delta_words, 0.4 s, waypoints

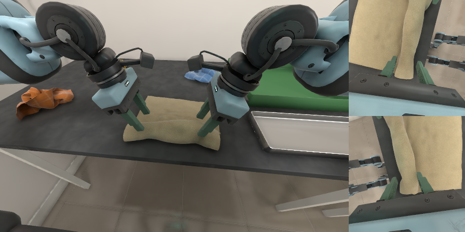R 75 239 205, -31 95 3, 10 0 100, 52. L -90 238 222, 32 95 -2, -10 1 -100, 52. Base. Head 6 46. Camera 315, 0 72 70, 100 0 0

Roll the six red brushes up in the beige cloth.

R right 24 up 17 away 38 tipnear 1 tipright 8 close 8 L left 16 up 17 away 42 tipaway 1 tipleft 8 close 8 B500500500
